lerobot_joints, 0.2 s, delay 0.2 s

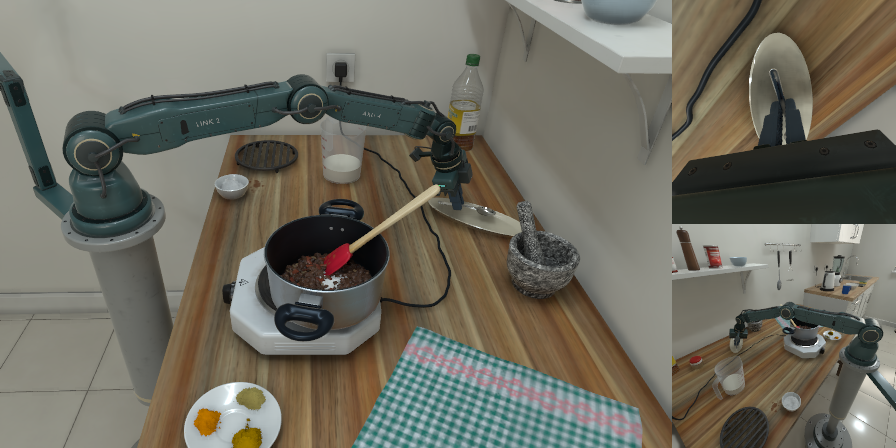R joints 28 80 34 0 45 48, 663 -345 36, 33 -17 -93, 92 28 28, 6. Camera -301 -811 678, 61 55 -57, 67 -74 2
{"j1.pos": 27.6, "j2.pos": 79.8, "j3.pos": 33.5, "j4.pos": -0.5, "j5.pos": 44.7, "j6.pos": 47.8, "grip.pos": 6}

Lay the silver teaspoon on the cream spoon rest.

{"j1.pos": 27.6, "j2.pos": 81.3, "j3.pos": 32.4, "j4.pos": -0.4, "j5.pos": 44.5, "j6.pos": 47.7, "grip.pos": 0}
